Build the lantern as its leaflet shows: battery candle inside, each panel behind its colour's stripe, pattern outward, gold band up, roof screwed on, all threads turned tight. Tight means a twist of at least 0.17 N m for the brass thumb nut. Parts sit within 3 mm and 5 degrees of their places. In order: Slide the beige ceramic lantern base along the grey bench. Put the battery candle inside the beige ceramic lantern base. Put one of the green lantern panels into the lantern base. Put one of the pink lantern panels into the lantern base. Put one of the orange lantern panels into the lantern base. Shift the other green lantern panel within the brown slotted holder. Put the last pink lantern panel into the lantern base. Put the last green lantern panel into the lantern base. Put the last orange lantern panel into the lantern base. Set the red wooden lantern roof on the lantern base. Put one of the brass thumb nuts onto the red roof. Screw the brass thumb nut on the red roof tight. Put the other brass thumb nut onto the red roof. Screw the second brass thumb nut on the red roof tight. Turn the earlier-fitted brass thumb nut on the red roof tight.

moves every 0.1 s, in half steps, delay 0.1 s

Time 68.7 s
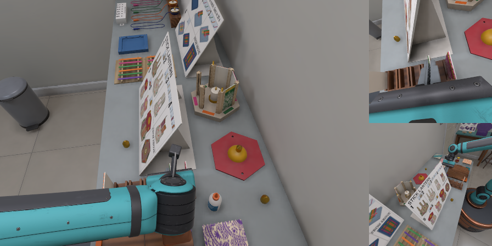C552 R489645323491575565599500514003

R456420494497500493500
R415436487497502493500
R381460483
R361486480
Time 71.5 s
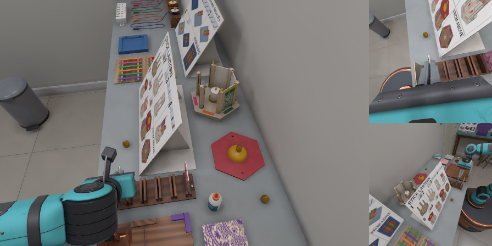C552 R454640318491576565599500514003

R500512500
R500526500
R500532500
R498528500
R498516500
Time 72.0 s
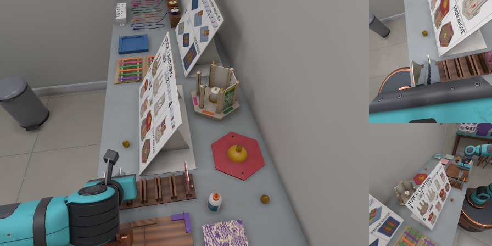C552 R455644318490575565599500514003

hold
R498500502
hold
hold
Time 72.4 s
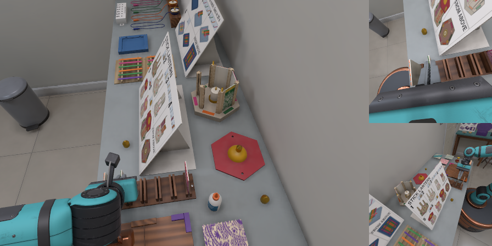C552 R454646318491576565599500514003

R498498500500500500519
hold
hold
hold
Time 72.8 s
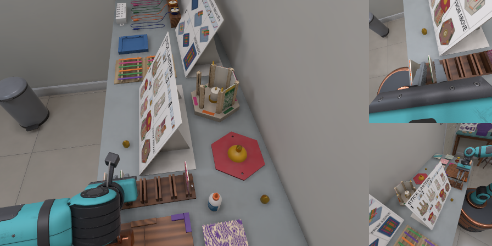C552 R454646318491576565599500514022

R500500502
hold
hold
R498498500
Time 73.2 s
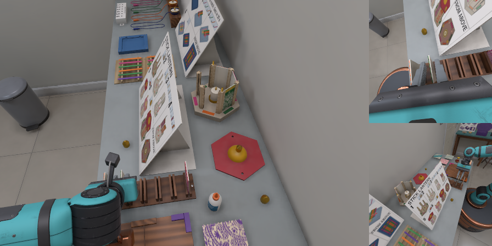C552 R454646318491576565599500514022

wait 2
R498472502500500500503
R504448501498502498500
R526430503494504489500
R554434506487506481500
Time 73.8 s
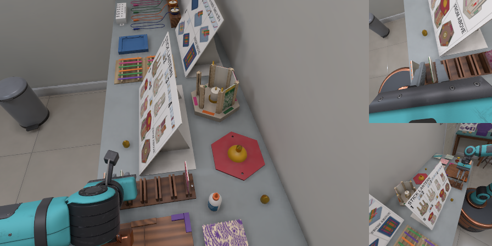C552 R455642318491576565599500514025

R592448510482506477500
R617464513479508478500
R637480517482504485500
R641492519486502496500
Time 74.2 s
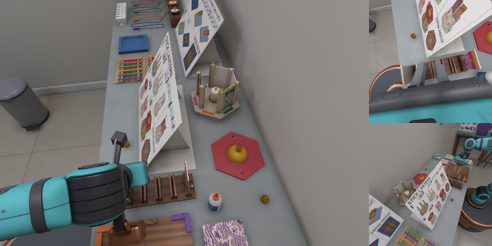C552 R469632319503582557599489511025

R634506521493498507500
R617514519495496518500
R585522513499496518500
R551526508500496516500
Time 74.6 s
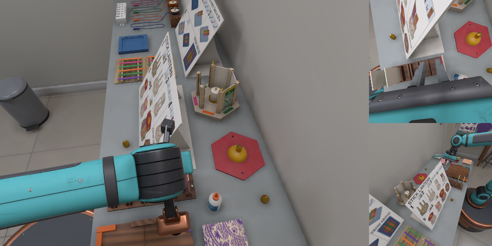C552 R493632323500586551599492512025

R522520504
hold
hold
R498496500500500500500
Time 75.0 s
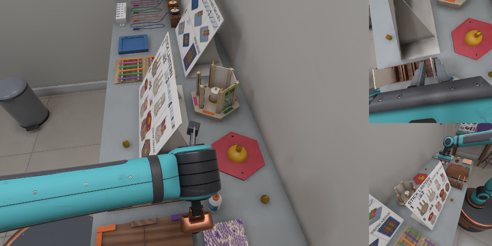C552 R500636324493586551599500514025

hold
R498500500
R496518497
R496538497
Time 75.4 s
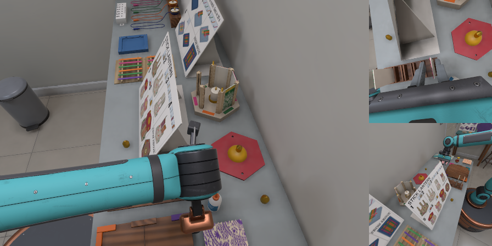C552 R500636324493586551599500514025

R498550500
R498548500
R498532500
hold
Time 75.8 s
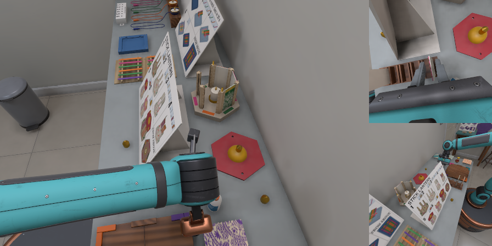C552 R500644324493586551599500514025

hold
hold
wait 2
R498498500500500500475
hold
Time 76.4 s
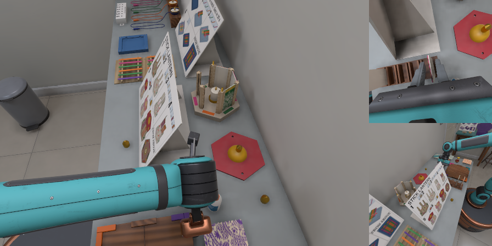C552 R500646324493586551599500514025

hold
hold
hold
hold
R496470499
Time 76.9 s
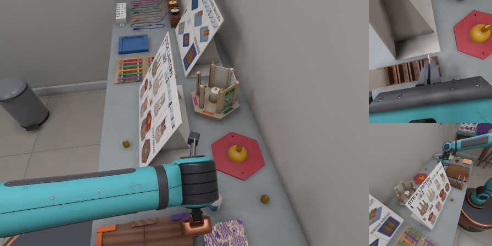C552 R500646324493586551599500514003

R498442500
R500408498501502496500
R504392501499502492500
R513384506499506480500
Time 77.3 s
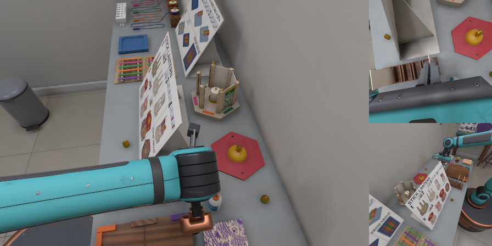C552 R500636324494586551599499513003

R524384516497508467500
R535396534499512455500
R543410551499514451500
R542422578500514454500
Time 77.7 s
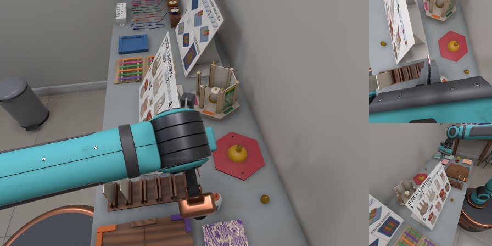C552 R505616328514586549597479509003

R540430599500512462500
R535434622500508472500
R528438636
R519444645502502496500
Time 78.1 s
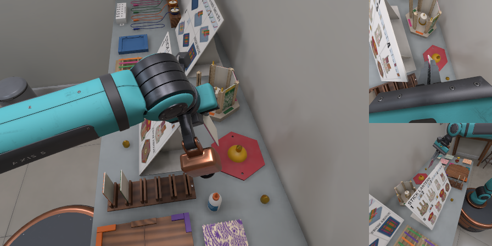C552 R513604346536581546591458503003

R511450649504498508500
R506456647503496516500
R502460644503494522500
R498468642502492528500
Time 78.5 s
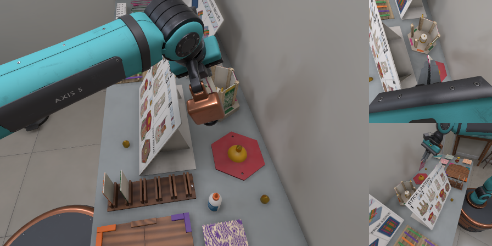C552 R515595372531582547593463503003

R493478640504490532500
R490494636503488536500
R487512627505488539500
R487540611504490537500
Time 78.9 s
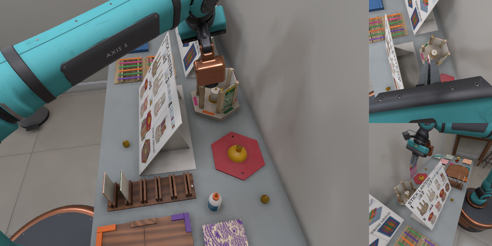C552 R515592397512586549598482508003

R488566589504492531500
R489576557503494521500
R492568529502496512500
R495542509
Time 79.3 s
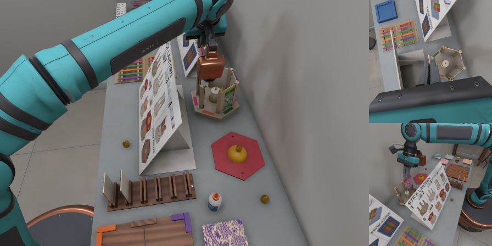C552 R513603412495586551599499512003

hold
hold
R498498498
hold
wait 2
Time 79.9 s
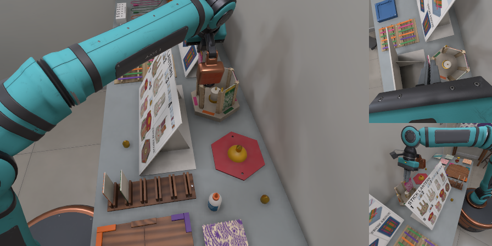C552 R513607413493586551599500512003

R496510499
R498524500
R498534500
R498532498
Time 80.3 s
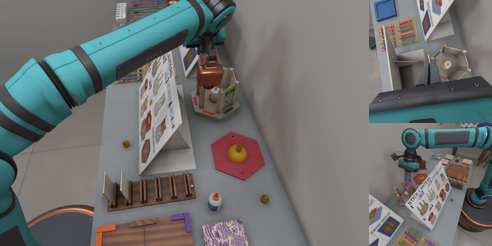C552 R513610413493586551599500512003

R496520497
hold
hold
hold
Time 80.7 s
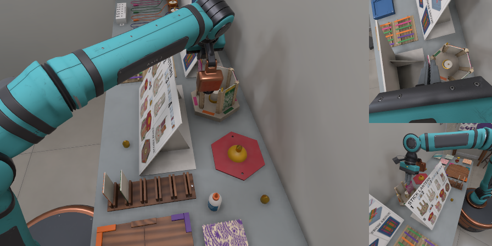C552 R513614413494586551599500512003

hold
R498498500
R498512500
R498540500
R498570500
R498594500
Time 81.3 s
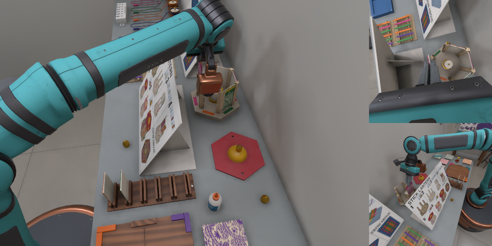C552 R513619413493586551599500512003

R496598497
R496590497
R496570497
R498550498
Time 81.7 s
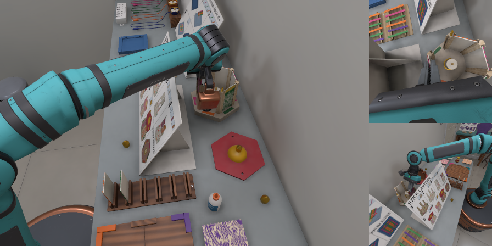C552 R513636413493586551599500512003

R498528498
R498512498
hold
hold
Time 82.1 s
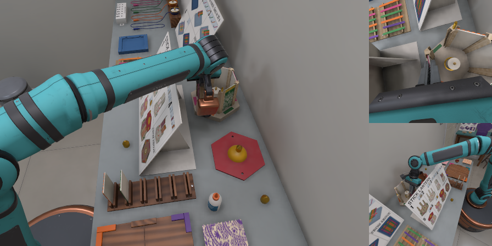C552 R513641413493586551599500512003

R498498500498500500519
hold
hold
hold
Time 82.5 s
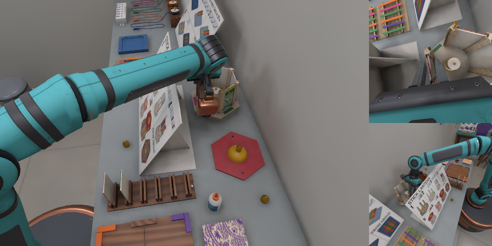C552 R513642413493586551599500512022

hold
hold
hold
R496468499500498498503
R496438499501496496500
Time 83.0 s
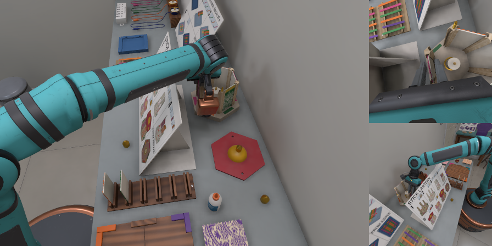C552 R513642413493586551599500512023

R495402495500486488500
R494386487500476476500
R490378476502466460500
R485380466502458447500
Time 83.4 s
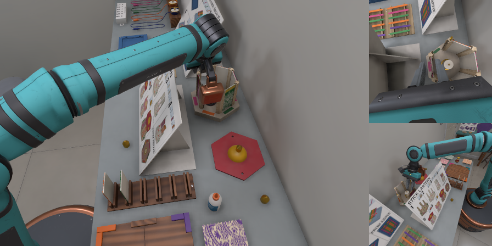C552 R513625412497586550597491522025

R478392454500452437500
R474406445498450431500
R469422436493448428500
R464432429488448427500
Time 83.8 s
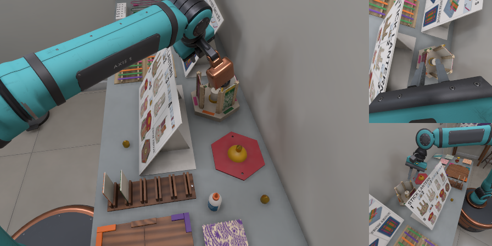C552 R509606403515584552575456549025

R459446420482446428500
R454456413479444431500
R449466406473442433500
R447474404468442438500
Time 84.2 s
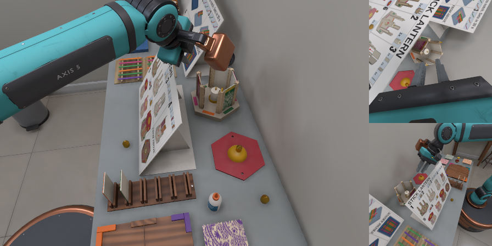C552 R502597389534579552529439574025

R441484399464442444500
R439494397461442451500
R435502396456440458500
R434510394455440464500
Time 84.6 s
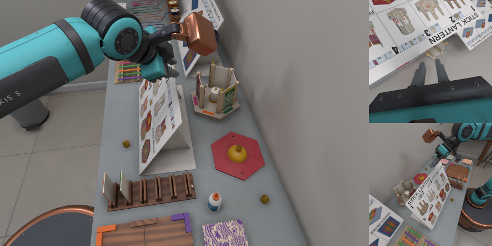C552 R492595371542577548479456588025

R432516396454438470500
R432522396453438476500
R432530397454438484500
R433536399454438490500
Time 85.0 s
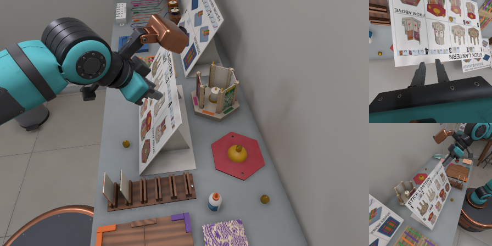C552 R480598352540582541441489580025

R433544403456438499500
R433548407458438504500
R437556412461438510500
R438564416465438513500
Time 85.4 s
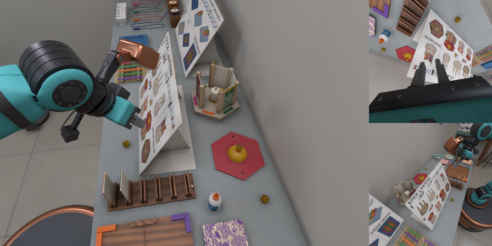C552 R469607335527591531414508551025

R443572422468438516500
R445582428471438519500
R455592441474442518500
R463598454479448516500
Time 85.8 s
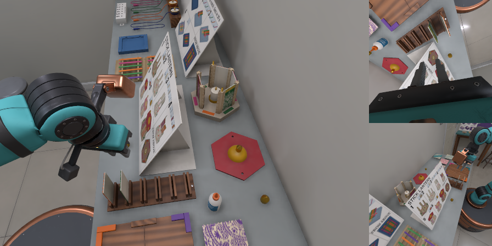C552 R459620320509598520401506512025

R475590470485458511500
R486574484490470506500
R494544494
hold
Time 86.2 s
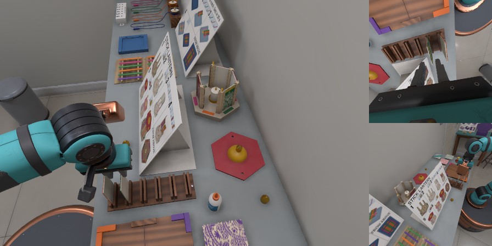C552 R455636315499599512401500487025

hold
R498498500500500500500
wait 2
R498518500
R498538500
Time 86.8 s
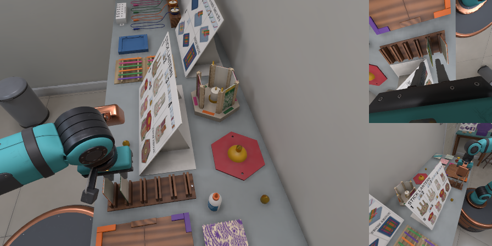C552 R455637315499599512401500486025

R498552502
R498550502
R498534502
hold
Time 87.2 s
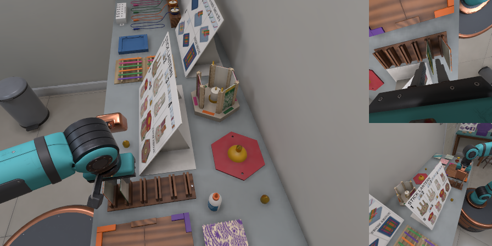C552 R455646315498599512401500486025

hold
R498498500
hold
R498498500500500500475
hold
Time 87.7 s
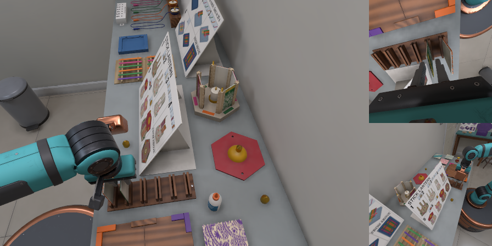C552 R455647315498599512401500486022

hold
hold
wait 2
R498472500
R498442500
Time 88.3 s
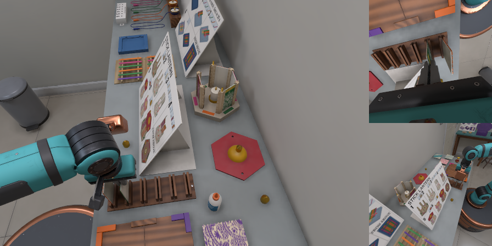C552 R455647315498599512401500486003

R499406504502502498500
R503388508503504496500
R509370521507508493500
R514362534512512487500
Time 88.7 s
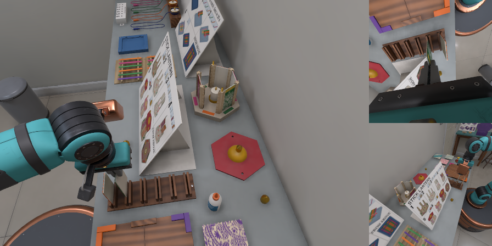C552 R455631316500599513401502488003

R523364551516516482500
R529372565520518478500
R536384578523520477500
R540392587527522477500
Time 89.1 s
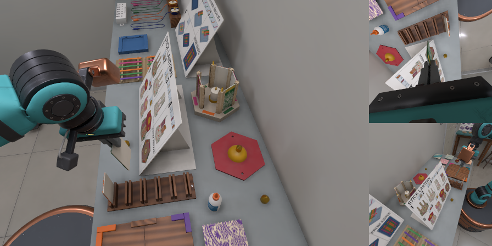C552 R460607325513597522401513498003

R546402597530524477500
R551408605531524478500
R557418612530524479500
R560424618527524481500
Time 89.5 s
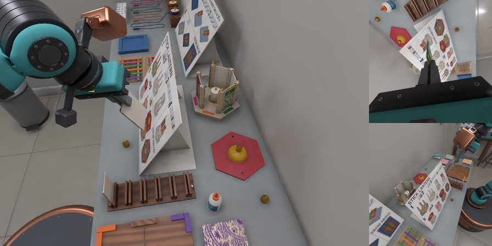C552 R468590342529589535404525516003

R562434623528524486500
R565442627526524491500
R569452631524524496500
R572458633520524501500
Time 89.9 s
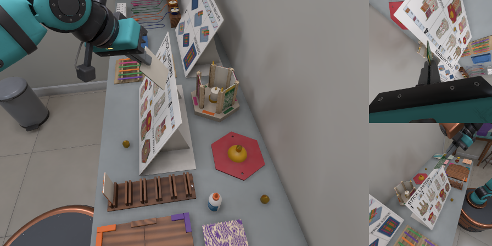C552 R480578364541581542410528535003

R575470635514524507500
R576480634511526512500
R578494630505526518500
R577504624500526523500
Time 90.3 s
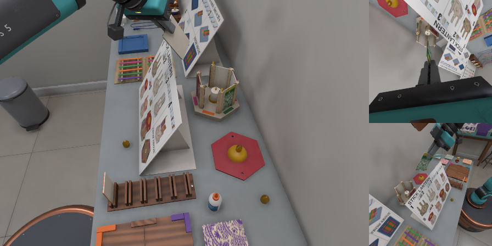C552 R494573387544580542416519550003

R574516617495526528500
R569528608488526531500
R561542597485524532500
R556552586481524534500
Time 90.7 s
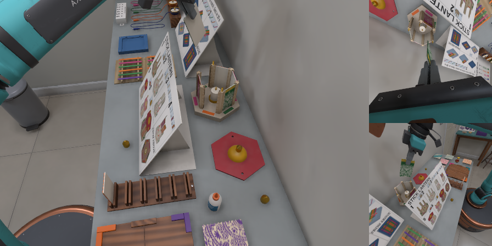C552 R507576408535588532423508563003

R551566575480524534500
R546582566478524535500
R537600551478522531500
R527608536481520526500
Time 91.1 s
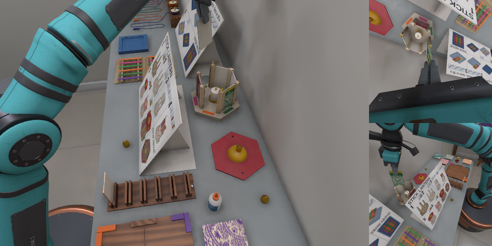C552 R517589422518597516432501574003

R513598519488514516500
R504578508494510508500
R499544502
R497520500
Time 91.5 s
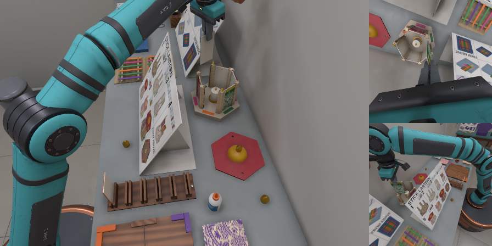C552 R520607425509599507439500579003

hold
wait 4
R497496498
R497494498
hold
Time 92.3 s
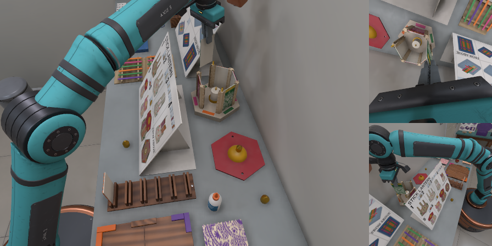C552 R520608426510599507439500579003

hold
hold
R498510499
R498524499
R497534498
